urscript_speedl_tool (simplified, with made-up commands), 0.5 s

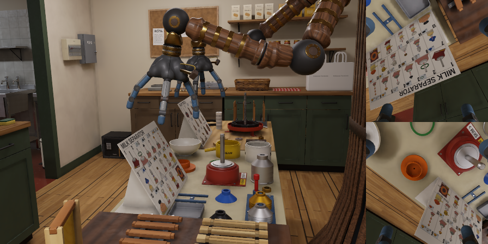R 72 188 1646, 0 100 0, -22 0 -98, 195, tips 0 -110 179, 109 0 179, 0 109 179, -109 0 179. L -70 178 1154, -18 98 12, 0 13 -99, 195, tips 0 110 179, 110 0 179, 0 -110 179, -110 0 179. Base. Camera 1337, -1 19 98, 100 3 0

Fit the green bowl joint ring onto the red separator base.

right: speedl(in_tool([0.000, 0.000, 0.000, 0.00, 0.00, 0.00]), a=5)
right: rq_move(0)
right: set_thumb([0.000, 0.000, 0.000])
right: set_index([0.000, 0.000, 0.000])
right: set_middle([0.000, 0.000, 0.000])
right: set_ring([0.000, 0.000, 0.000])
left: speedl(in_tool([0.073, 0.059, 0.010, -0.09, 0.14, 0.72]), a=5)
left: rq_move(0)
left: set_thumb([0.000, 0.000, 0.000])
left: set_index([0.000, 0.000, 0.000])
left: set_middle([0.000, 0.000, 0.000])
left: set_ring([0.000, 0.000, 0.000])
set_base([0.000, 0.000, 0.000])
